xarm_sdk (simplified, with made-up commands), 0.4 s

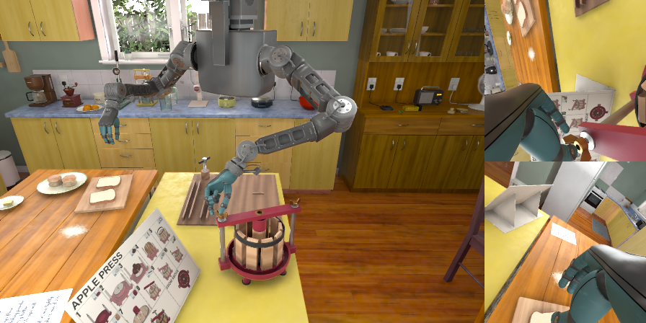R 391 -398 1202, 1 1 -100, 94 34 1, 36, tips 15 22 124, 24 72 126, 6 72 125, -10 40 66. L 535 236 1119, 75 29 -60, -7 93 37, 10, tips 15 -29 124, 15 -64 125, 7 -44 70, -10 -41 63. Base. Camera 1208 697 1692, -79 -43 -44, -48 88 0
right.set_servo_cartesian([390.9, -398.2, 1201.8, 179.3, -0.4, 109.8])
right.set_gripper_position(314)
right.move_thumb(14.6, 21.8, 124.2)
right.move_index(23.5, 72.3, 125.6)
right.move_middle(6.0, 72.2, 125.0)
right.move_ring(-9.9, 40.5, 65.7)
left.set_servo_cartesian([535.4, 235.9, 1118.7, 148.2, 45.3, 160.4])
left.set_gripper_position(84)
left.move_thumb(15.2, -29.4, 124.2)
left.move_index(15.5, -64.2, 125.3)
left.move_middle(6.5, -43.6, 69.7)
left.move_ring(-9.9, -41.0, 62.8)
base.move(0.0, 0.0, 0.0)

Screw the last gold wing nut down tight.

right.set_servo_cartesian([391.2, -398.1, 1201.8, 179.3, -0.4, 109.8])
right.set_gripper_position(318)
right.move_thumb(14.6, 21.5, 124.4)
right.move_index(23.5, 72.6, 125.8)
right.move_middle(6.0, 72.4, 125.1)
right.move_ring(-9.9, 40.5, 65.8)
left.set_servo_cartesian([522.1, 231.7, 1133.6, 152.4, 42.2, 167.6])
left.set_gripper_position(149)
left.move_thumb(15.2, -22.4, 124.2)
left.move_index(15.4, -71.2, 125.3)
left.move_middle(6.6, -44.2, 73.2)
left.move_ring(-9.9, -40.0, 65.8)
